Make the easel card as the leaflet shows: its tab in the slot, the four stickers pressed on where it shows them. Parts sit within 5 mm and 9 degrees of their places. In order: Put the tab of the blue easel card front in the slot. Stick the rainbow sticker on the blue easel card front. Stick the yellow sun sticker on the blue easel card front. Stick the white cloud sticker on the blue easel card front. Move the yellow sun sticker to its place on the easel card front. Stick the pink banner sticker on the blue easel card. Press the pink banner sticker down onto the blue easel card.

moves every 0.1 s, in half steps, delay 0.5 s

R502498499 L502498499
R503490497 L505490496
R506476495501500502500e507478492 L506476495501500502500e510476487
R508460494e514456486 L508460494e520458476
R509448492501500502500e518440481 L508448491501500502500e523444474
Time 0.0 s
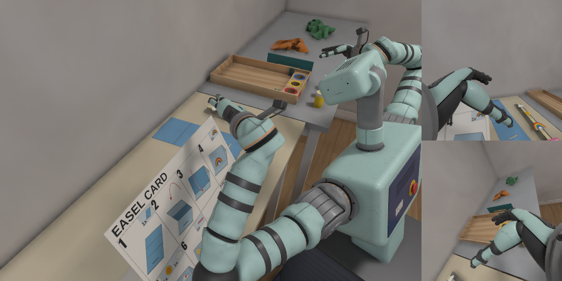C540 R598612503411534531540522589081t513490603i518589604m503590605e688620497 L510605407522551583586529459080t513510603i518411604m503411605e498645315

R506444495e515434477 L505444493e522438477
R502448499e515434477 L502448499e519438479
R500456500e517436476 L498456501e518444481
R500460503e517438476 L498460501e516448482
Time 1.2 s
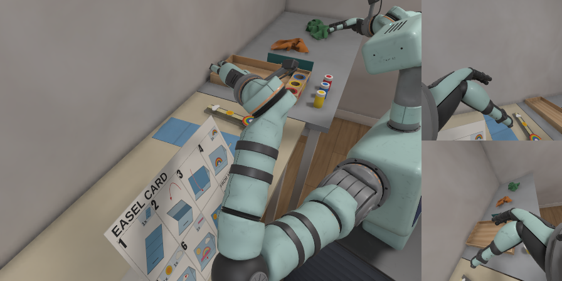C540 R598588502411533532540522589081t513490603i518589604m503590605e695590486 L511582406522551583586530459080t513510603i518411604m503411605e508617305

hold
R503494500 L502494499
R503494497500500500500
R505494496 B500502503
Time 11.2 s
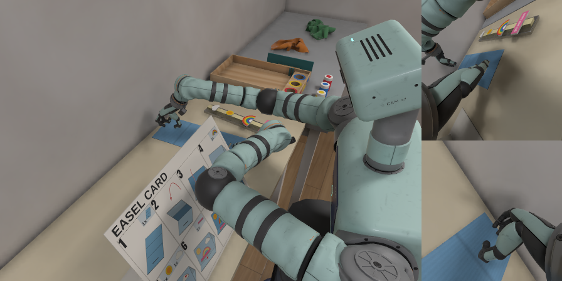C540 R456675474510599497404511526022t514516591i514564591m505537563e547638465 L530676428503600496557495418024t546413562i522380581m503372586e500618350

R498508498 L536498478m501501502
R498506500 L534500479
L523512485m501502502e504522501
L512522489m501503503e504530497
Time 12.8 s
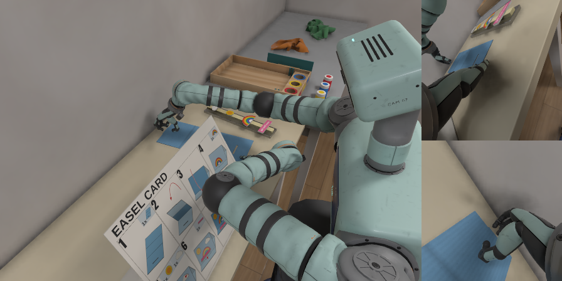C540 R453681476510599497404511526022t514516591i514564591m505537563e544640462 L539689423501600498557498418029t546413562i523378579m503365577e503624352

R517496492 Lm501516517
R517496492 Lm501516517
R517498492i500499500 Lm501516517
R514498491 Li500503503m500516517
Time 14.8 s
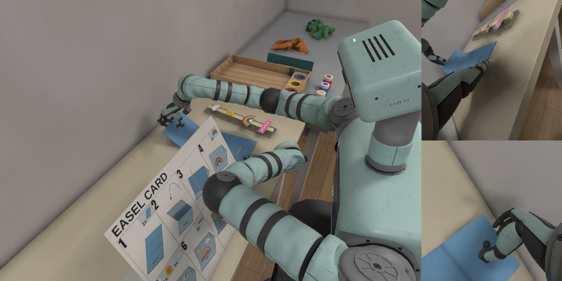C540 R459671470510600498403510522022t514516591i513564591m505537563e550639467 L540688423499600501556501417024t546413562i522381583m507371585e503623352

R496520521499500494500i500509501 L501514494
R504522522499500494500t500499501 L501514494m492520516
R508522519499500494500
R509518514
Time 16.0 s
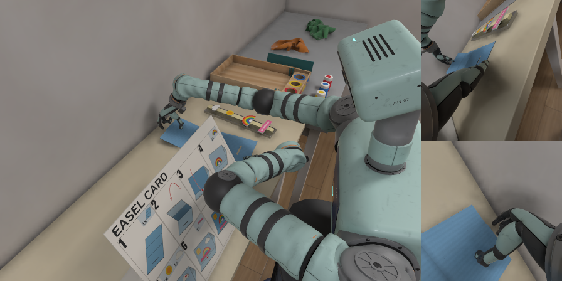C540 R456679479517599496404517521044t513500601i513578602m505537563e543637462 L541688423499600500556501417025t546413562i522380582m503371585e503623352

hold
R515504493
R530508488 Lm495522518
R534504487
R530498488
R523486491 Lm495523518
R517474492i500498500
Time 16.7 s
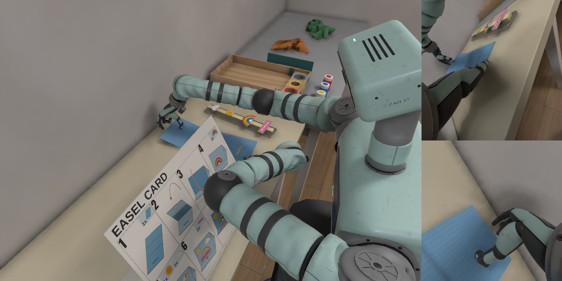C540 R456679479517599496404517521044t513500601i513578602m505537563e543637462 L541688423499600500556501417025t546413562i522380582m503370585e503623352

R518468490501500504500
R522464489502500508500i500494501
R532460487503500514500i501492501e544492528 Lm494523518
R540460484504500518500
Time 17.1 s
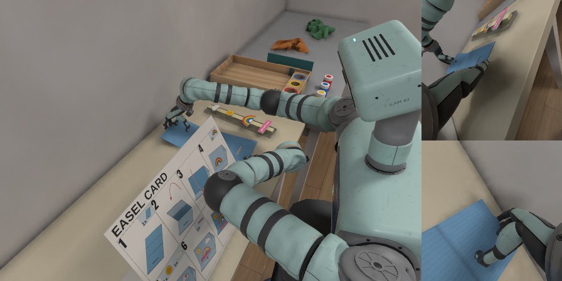C540 R463679476516599497404516521046t513500601i512582602m505537563e550641466 L541688423499600500556501417025t546413562i522380582m503370585e503623352

R547458480501498516500i501492501
R553456479500494512500
R557450480501490506500 Lm495524518
R559444480500484500500
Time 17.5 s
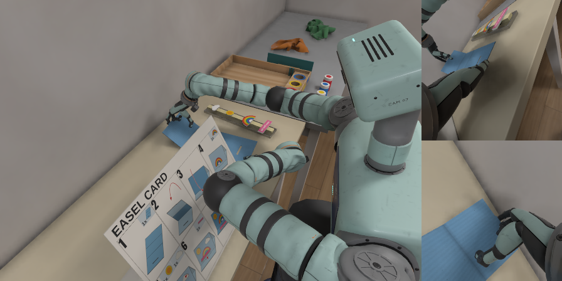C540 R467672475511599498403511522047t513500601i512583601m505537563e555639470 L541688423499600500556501417025t546413562i522380582m504371585e503623352

R565444477498480498500i500498501
R575446477498478498500i500499501
R582454473500476498500
R586466472500474498500i500499500e575464509 Lm495524519
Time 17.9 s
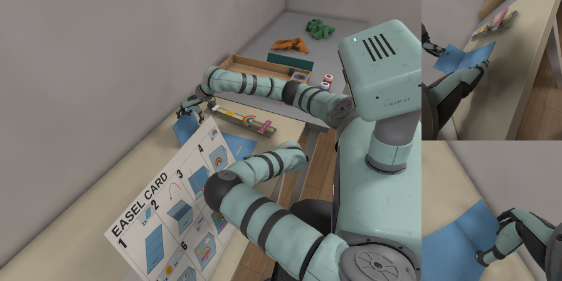C540 R477662471499600500402499519043t513500601i513576602m505537563e569637477 L541688423499600500556501417025t546413562i522380582m503371585e503623352

R588482472500472498500i500500499e584472503 L498514492
R590494471498470498500e587484496
R590508471498464498500e583510489
R589522474500460498500i500500501e574538483
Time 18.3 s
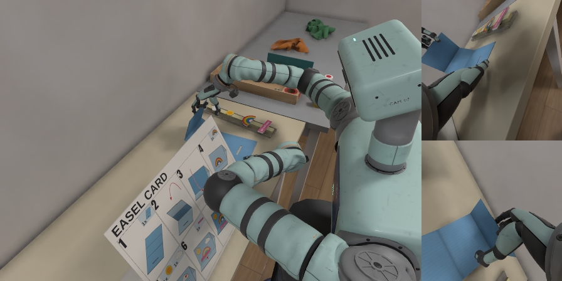C540 R493651466499600500400499504044t513500601i513576603m505537563e583629482 L541688423499600500556501417024t546413562i522380582m504371585e503623352

R585534476500460498500i500501501e567558476 Lm495525520
R577546478499462496500e558568472
R565554480499466496500e549562470 Lm495526520
R552560485500470498500e543554469
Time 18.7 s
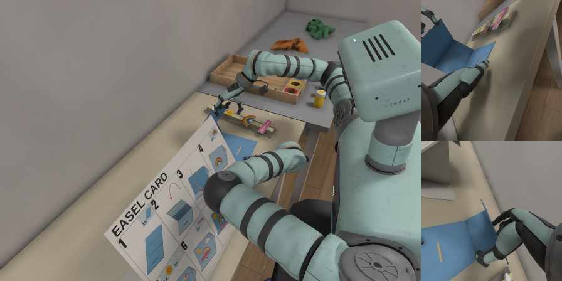C540 R513648460499600500402499482044t513500601i513577602m505537563e602622483 L541688423499600500556501417025t546413562i522380582m504370584e503624352

R537554490500474498500i500500499
R525542493500480498500
R511524496500490498500
Lm495527520
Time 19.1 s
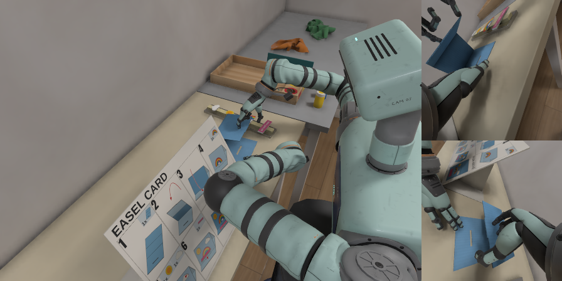C540 R531657454500600500411500454045t513500601i512578603m505537563e617634478 L541688423499600500556501417025t546413562i522380582m504370585e503623352

hold
R500498498500500500500
hold
R498500500500498500500i501500500 L499514494
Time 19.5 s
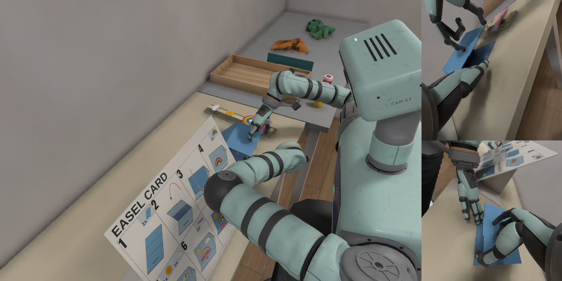C540 R538668452500600500420500440044t513500601i513578602m505537563e624644472 L541688423499600500556501417025t546413562i522380582m504370585e503623352

R487506507500492500500
R476514513500484500500
R471520516502476500500
R471524516502474500500i499501501
R474524513500478500500
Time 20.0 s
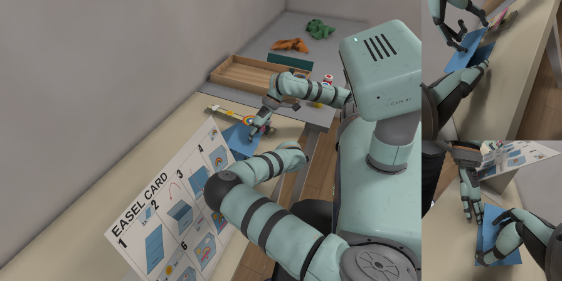C540 R538668452500600500420500439044t513500601i513578602m505537563e625644471 L541688423499600500556501417024t546413562i522380582m504371585e503623352

R482522510500482500500
R485518507502486500500 Lm495527520
R483516508502490500500
R479516508502494498500
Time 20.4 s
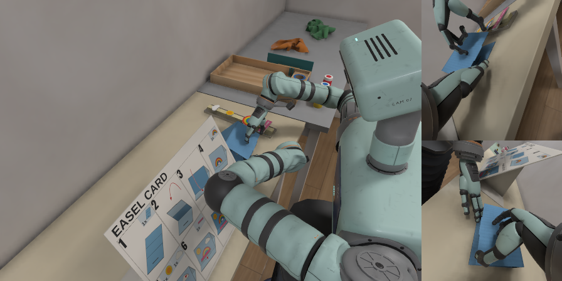C540 R534671455500600500428499430044t513500601i513578601m505537563e619645473 L541688423499600500556501417024t546413562i522380582m503371585e503623352

R480514510i498501500 Lm496527520
R479514508i497500500e481516498 Lm496527520
R483510506
R491504504
